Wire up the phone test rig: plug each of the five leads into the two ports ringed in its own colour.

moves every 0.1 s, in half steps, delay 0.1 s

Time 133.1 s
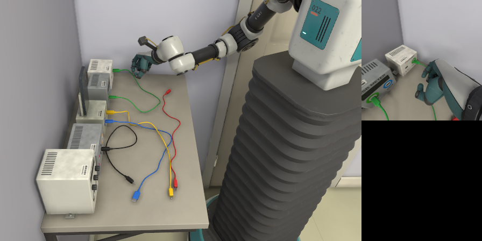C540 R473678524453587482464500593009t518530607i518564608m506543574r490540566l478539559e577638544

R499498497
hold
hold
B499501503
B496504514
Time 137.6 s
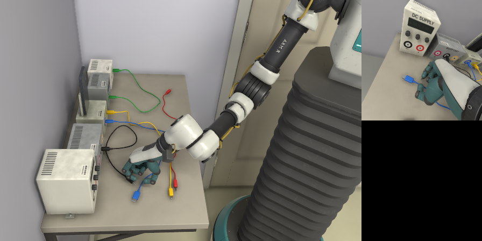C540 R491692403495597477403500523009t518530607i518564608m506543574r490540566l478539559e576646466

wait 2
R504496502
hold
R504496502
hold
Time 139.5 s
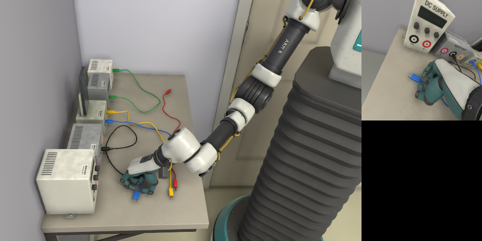C540 R490699400495598483403500525008t518531606i518563608m506543574r490540566l478539559e575644457

Ri500495500
Ri501495500
Rt500502501
Ri501496501
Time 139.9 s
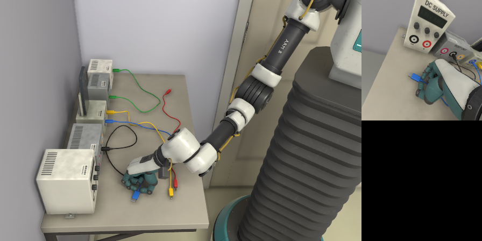C540 R490699400495598483403500525001t518534606i519558607m507543574r490540566l478539559e575644457

Rt500503501i500496501
Ri500496500
Rt500503500i500496500
Rt500500499i500498499
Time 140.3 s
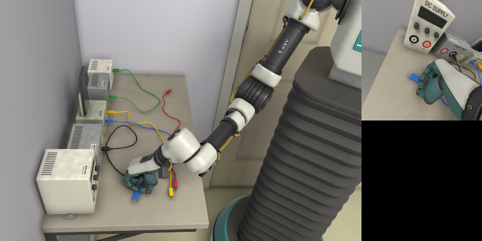C540 R490699400495598483403500525000t518536606i519554608m507543574r490540566l478539559e575644457

Rt500504498i501495498m500500498r500500498l501500498
Rt501507497i502492496m500500497r500500497
Rt501508497m500500497l501500497
Rt500506497i500494497m500500497r500500497
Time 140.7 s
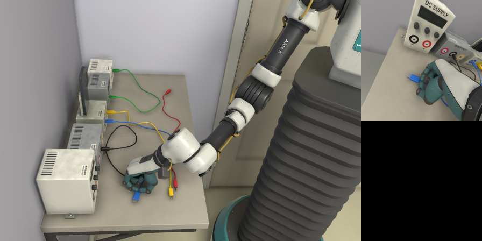C540 R490699400495598483403500525000t518537606i521552607m507543571r490540564l479539558e575644457

Rt500507497i499494496m500500497r500500497l501500497
Rt501508497i500493496m500500497r500500497
Rm500500497r500500497l500500498
Rm500500497r500500497l500500498
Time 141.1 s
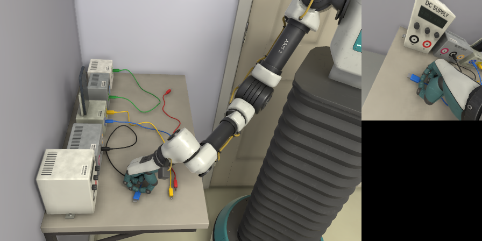C540 R490699400495598483403500525000t518537606i520552607m507543567r491540560l479539554e575644457

R504500502
R504498502m500500497r500501498l500501498
R504496502
R504494502
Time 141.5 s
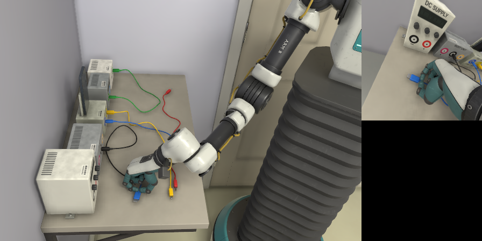C540 R490699400496599483403500525000t518537606i521552608m507543564r491540558l479540552e575644457

R504490500t500505497i499494497m500501499r499501499l500501499
R503486499t500503498i499496498
R503480499m500501501r499502500l500501500
R502474501t501504498
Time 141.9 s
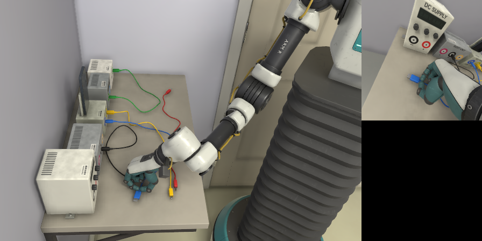C540 R491697400496599484403500525000t517537606i519552608m507544563r490541557l478541551e575644458

R502470501l500500501
R502468501
R502476501
hold
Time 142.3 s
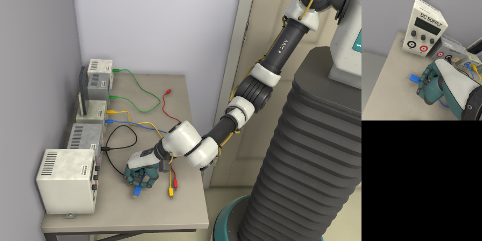C540 R490692400496599483403500525000t517537606i519552608m507545564r490542557l478541552e575644459

hold
hold
R502474505497502501500
R500454513493504501500
R496452532484510505500
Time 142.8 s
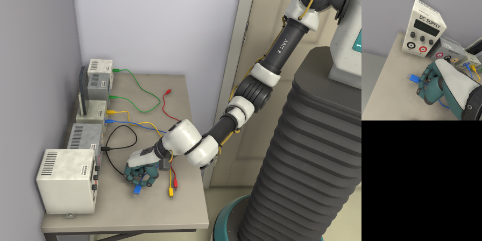C540 R490688400495598482403500526000t517537606i519552608m507545564r490542557l478541552e574645461

R497466553476516507500
R495474563472520510500
R495478563471520512500
R494482565473522513500
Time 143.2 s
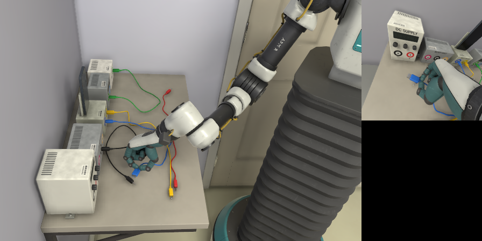C540 R489683409488594469406500535000t517537606i519552608m507545564r490542557l478541552e574646473

R493486569474524511500
R491488577478526511500
R490488586481528510500
R490490595485532510500
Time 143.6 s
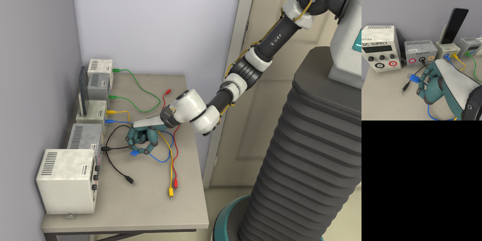C540 R486680423474586455414500550000t517537606i519552608m507545564r490542557l478541552e574645493

R488492598489534508500
R487494600493536505500
R487494600495536504500
R487496600499536502500
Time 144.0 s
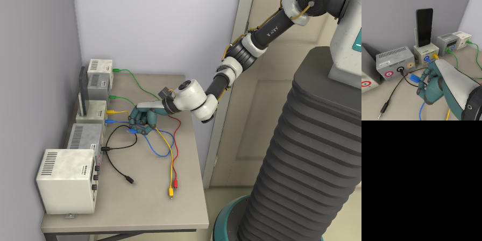C540 R483678446457579457430501572000t517537606i519552608m507545564r490542557l478541552e569635514

R487498600502536501500
R487500600503536499500m500500501
R487502600502534496500
R486504602504534493500
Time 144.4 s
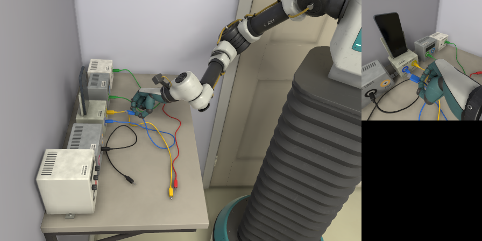C540 R480678465448579468448501585000t517537606i519552608m507544564r490542557l478541552e565627523

R485508599505536491500
R487512595505536487500
R487514591504532484500r500500501l501500501
R488518586506530480500m500500501
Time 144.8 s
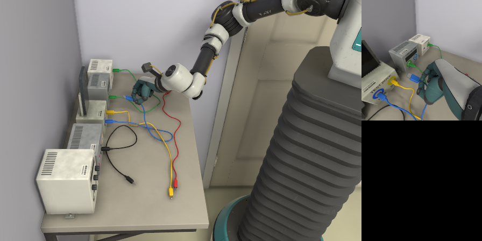C540 R477681487447583483471501596000t517537606i519552608m507544565r490542557l478541552e557613529

R486522581505528478500m500500502r500499502
R482524572503526477500l500499501
R478522558502522479500
R474520536502514483500m500500501r500500501l500500501
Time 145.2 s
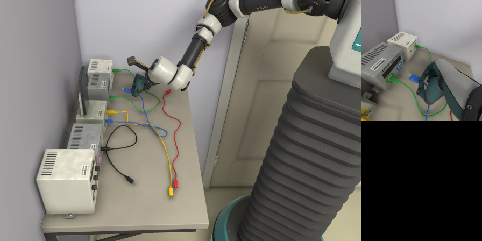C540 R473687507460591496493502600000t517537606i519552608m507544567r490542559l478540553e551608527

R472516514501506489500
R481510501l501500501
R495502497501500498500l501500500
Rm500500499r500500499
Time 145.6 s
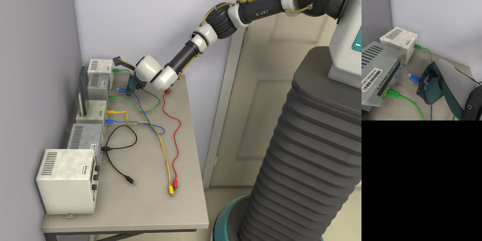C540 R468691510466594498498502600000t517537606i519552608m507544567r490542560l478540554e552615522

R503494499r500500498l500500499
R501494498
R488488496503498490500m500500499
R476484494504496480500
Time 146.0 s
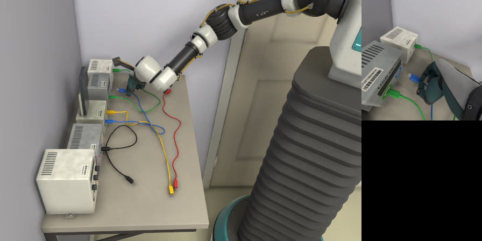C540 R468691511466594498498501600000t517537606i519552608m507544566r490542559l478540554e552615522

R472482494503496477500
R478486495501496480500
R488490496
R495494497
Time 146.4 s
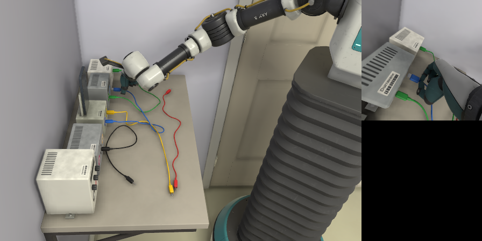C540 R463688510482598499495500600000t517537606i519552608m507544566r490542559l478540553e548618512

R500496500
R500498500500500500500
hold
R501494498
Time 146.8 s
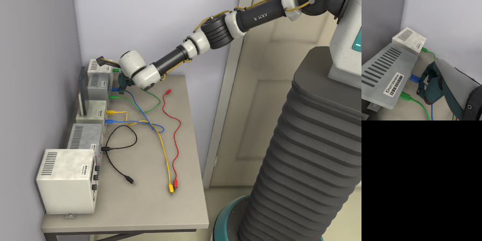C540 R462688510482598499495500600000t517537606i519552608m507544566r490542559l478540553e547619510

R502490496
R502490496
R501494498
R500496500
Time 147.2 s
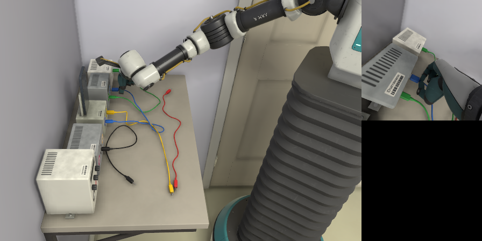C540 R462688509482598499495500600000t517537606i519552608m507544566r490542559l478540553e547619510

R496496500
R492496498l500501499
Rt501506497i501495497m500500499r500501499
R497496496i501494497m500501498r500501498l500501498
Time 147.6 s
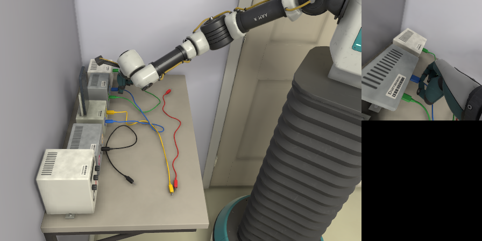C540 R461688509482598499495500600000t517537606i519552608m507544566r490542558l478541553e547620509

Rt501507497i501493496
Rt502508496r500501498
Rt502509496i502492495
R495494497t502510495i502491494r499500500l501500500
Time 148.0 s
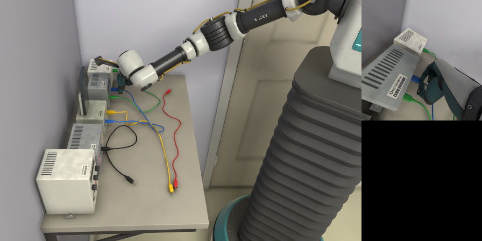C540 R461688510482598499495500600000t517537606i519552608m507545564r490543557l478541551e547620508

R490494497i502490494r500500501
R487492495t502511494i502490493l501500501
R488492493t502512494i502489493
R485492494t503512493i502488492
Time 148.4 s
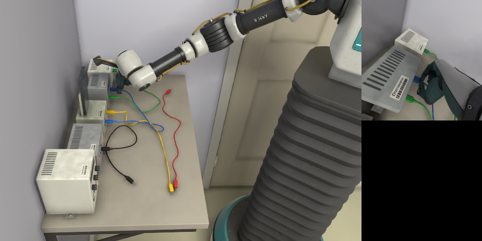C540 R460688510483598499495500600000t516537606i519552608m507545564r490543557l478541552e546620506

R482492495t503513493r500500499
hold
R484492496m500500499l500500499
R492494498
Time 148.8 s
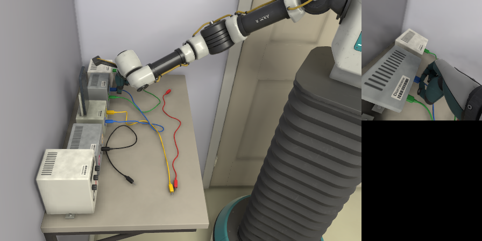C540 R460688509483599499495500600000t516537606i519552608m507545564r490543557l479542552e546621503

R498496499
R500496500
hold
hold
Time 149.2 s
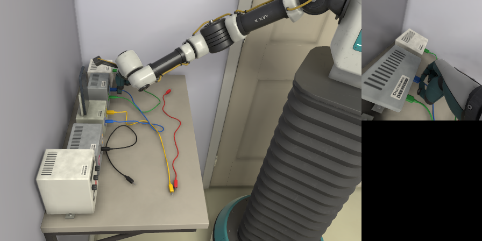C540 R460688509482598499495500600000t516537606i519552608m507545563r490543556l478541551e546620506

R499494497
R502490496t503510494i502492494m500499502r500499502l500499501
R510474494501496503500t502500499i500504498m499498507r500497504l500499503
R521456486500492504500t501493500i499511499m499497508r500498508l501498507
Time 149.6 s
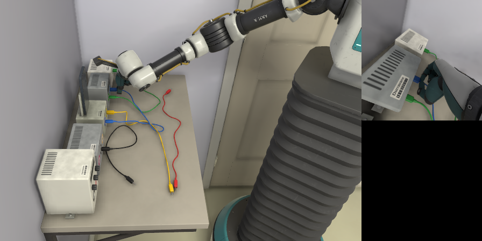C540 R460688509482598499495500600000t516537606i519552608m507545563r490543557l478541551e546620507

R536456467500482509500t501491501i499512499m500500508r500499507
R549466451498474512500t500492502i499509501
R555478441496468516500t500497500i499503501m500501503r500500502l500500502
R555484436496466516500
